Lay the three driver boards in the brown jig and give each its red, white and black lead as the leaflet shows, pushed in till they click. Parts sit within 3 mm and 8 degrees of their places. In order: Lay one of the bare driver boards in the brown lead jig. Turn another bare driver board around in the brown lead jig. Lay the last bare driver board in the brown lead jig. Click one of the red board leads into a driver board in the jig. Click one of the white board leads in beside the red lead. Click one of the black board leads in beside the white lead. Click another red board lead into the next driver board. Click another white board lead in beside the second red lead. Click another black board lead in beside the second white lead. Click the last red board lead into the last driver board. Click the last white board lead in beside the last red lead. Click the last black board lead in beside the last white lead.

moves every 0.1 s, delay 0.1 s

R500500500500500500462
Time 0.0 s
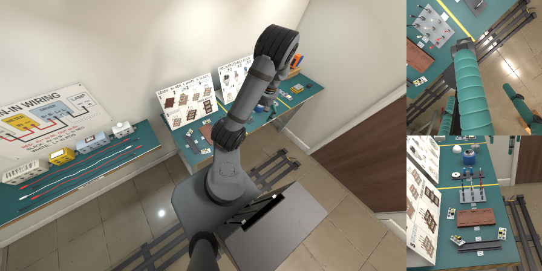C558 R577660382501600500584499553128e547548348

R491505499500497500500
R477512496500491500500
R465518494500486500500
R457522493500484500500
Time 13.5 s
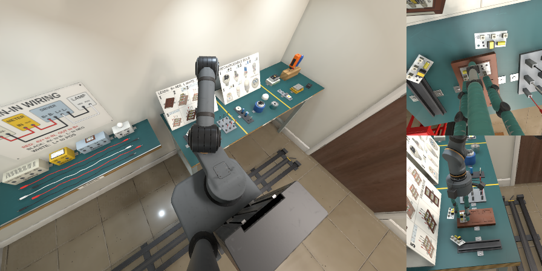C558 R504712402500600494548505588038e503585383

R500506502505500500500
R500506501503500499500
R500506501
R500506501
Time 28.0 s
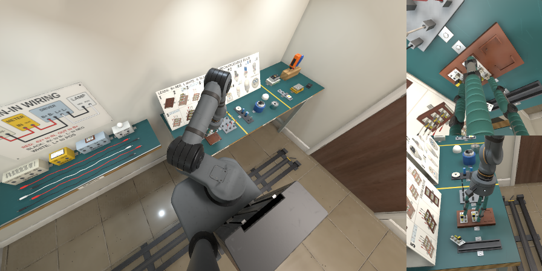C558 R510712392485597521551525418061e512585359

R500502501504500500500
R500502500
hold
hold
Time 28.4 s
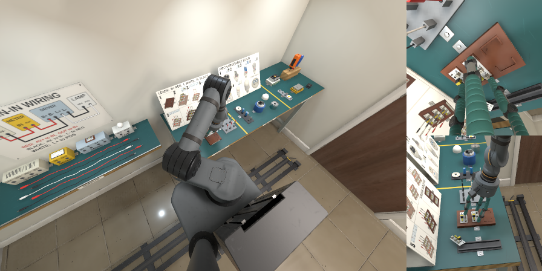C558 R510712392484595526551530420061e512587354

R500502500501500500510
hold
hold
hold
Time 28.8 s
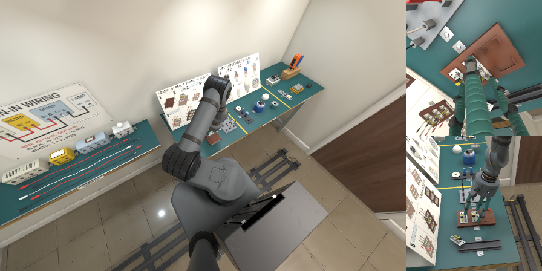C558 R511712392484595527551531420065e512587353

R500501500
hold
hold
R500491500
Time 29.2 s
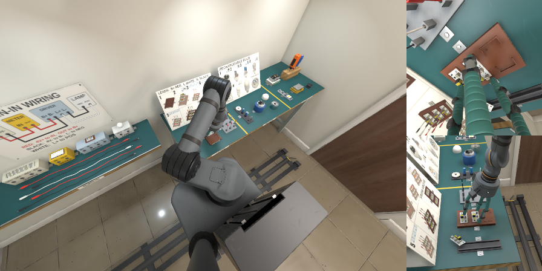C558 R511712392485595527551531420071e512587353

R497482500499501500478
R485480503494504502500
R472484505489508504500
R468490506487509504500e486482536
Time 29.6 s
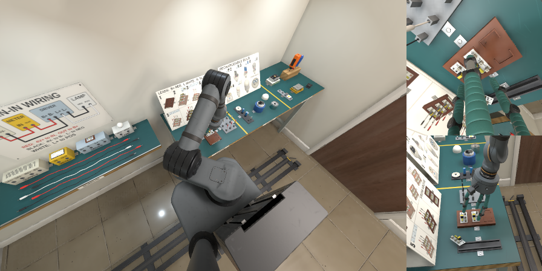C558 R507706393484596524549529417065e510581357

R467495505487510504500e485490534
R467497503487510504500e486495533
R467498504486510503500e484500529
R466500505486510503500e483505522
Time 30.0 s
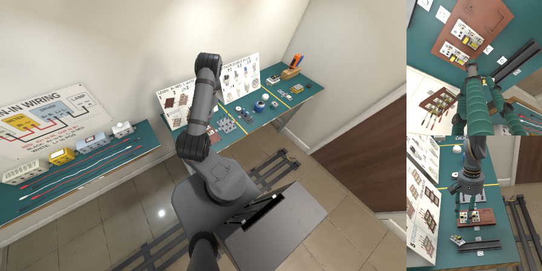C558 R493703395481598508534514407049e503575371

R467504504486510503500
R469507502486510502500
R478508501490508501500
R489507500496504501500
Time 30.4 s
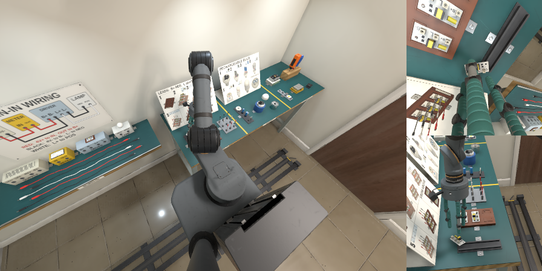C558 R479705396478597489520493402049e496580380

R497504500
R499501500
hold
hold
